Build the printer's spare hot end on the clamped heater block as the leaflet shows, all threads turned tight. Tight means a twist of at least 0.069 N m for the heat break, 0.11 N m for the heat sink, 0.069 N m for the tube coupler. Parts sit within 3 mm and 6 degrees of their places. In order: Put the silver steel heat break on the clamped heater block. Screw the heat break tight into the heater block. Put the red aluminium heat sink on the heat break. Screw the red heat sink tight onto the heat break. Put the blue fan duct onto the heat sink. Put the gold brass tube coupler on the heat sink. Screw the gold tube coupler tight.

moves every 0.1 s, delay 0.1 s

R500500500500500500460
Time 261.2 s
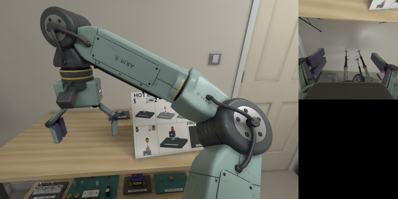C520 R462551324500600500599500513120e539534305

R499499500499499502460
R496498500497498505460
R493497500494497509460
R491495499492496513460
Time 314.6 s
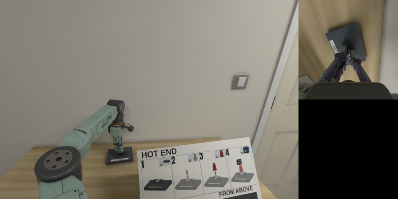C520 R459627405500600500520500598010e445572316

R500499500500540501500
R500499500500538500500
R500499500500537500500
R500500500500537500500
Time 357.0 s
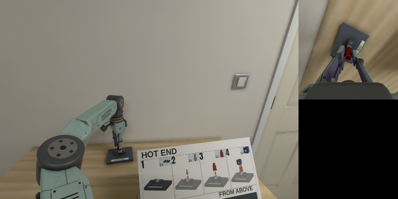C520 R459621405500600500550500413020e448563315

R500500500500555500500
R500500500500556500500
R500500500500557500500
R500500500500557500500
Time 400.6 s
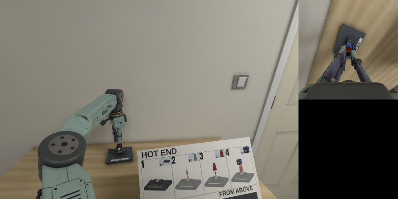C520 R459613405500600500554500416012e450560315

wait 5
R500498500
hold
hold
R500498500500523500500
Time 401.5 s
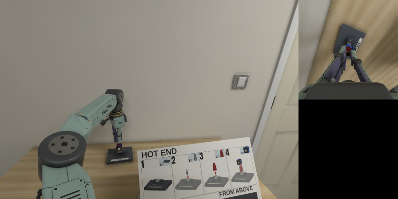C520 R459613405500600500554500416011e450560315

R500498500500546500500
R500498500500556500500
R500498500500555500500
R500498500500557500500
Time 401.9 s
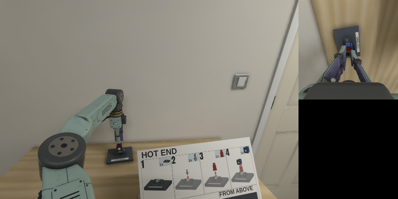C520 R459613405500600499493500400011e449561315

R500498500500556500500
R500498500500556500500
R500498500500556500500
R500498500500557500500
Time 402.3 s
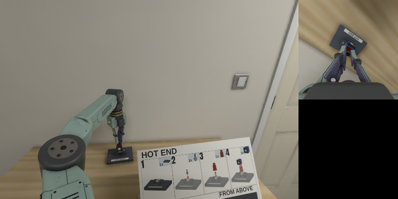C520 R459613405500600499422500438011e449563316

R500498500500557500500
R500498500500555500500
R500498499500555500500
R500498499500557500500
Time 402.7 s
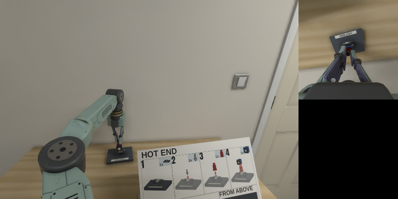C520 R459613405500600499401500516011e449564316

R500498500500557500500
R500498500500555500500
R500498500500556500500
R500498499500557500500
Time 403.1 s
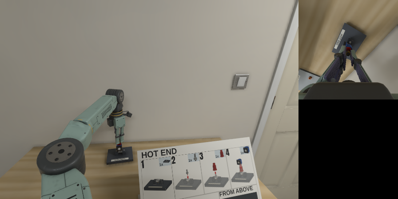C520 R459613405500600500446500584011e448566316

R500498499500555500500
R500498500500557500500
R500498500500556501500
R500498499500557501500
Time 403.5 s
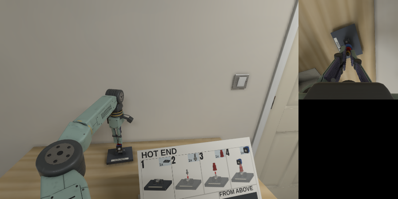C520 R459613405500600500526500597011e448567316

R500498499500556500500
R500498499500556500500
R500498500500553500500
R500498500500542500500
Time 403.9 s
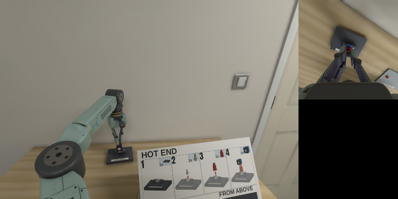C520 R459613405500600501589500546011e447568316

R500498500500530500500
R500498500500518500500
R500498500500510500513
R500498500501505500500
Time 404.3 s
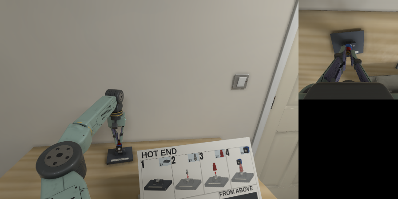C520 R459613405501600500600499508011e448568317

hold
hold
hold
hold
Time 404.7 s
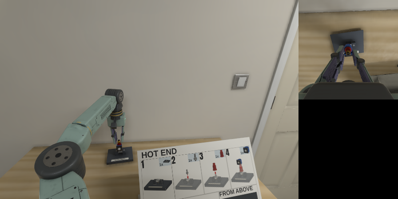C520 R459613405501600501600499505024e447568316

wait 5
R500501500
hold
hold
hold
R500500500500478500500
